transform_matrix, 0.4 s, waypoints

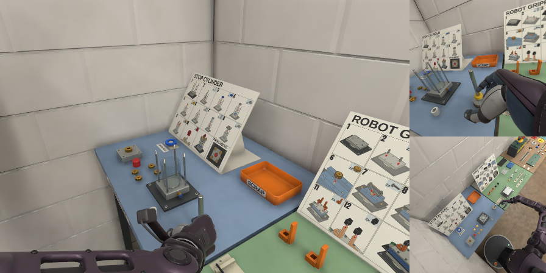R 427 -360 952, -3 80 -60, 100 3 0, 26, tips 13 13 105, 13 66 105, 6 36 62, -9 34 55, -18 33 50. Base. Camera 279 -690 1328, 47 77 -44, 85 -52 -1
matrix: -0.019 0.999 -0.027 0.427 0.596 0.033 0.802 -0.360 0.803 -0.001 -0.596 0.952; gripper: 0.026; thumb: 0.013 0.013 0.105; index: 0.013 0.066 0.105; middle: 0.006 0.036 0.062; ring: -0.009 0.034 0.055; little: -0.018 0.033 0.050
base: 0.000 0.000 0.000

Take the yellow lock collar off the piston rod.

matrix: -0.020 0.999 -0.026 0.473 0.580 0.033 0.814 -0.363 0.815 0.001 -0.580 0.916; thumb: 0.013 0.012 0.105
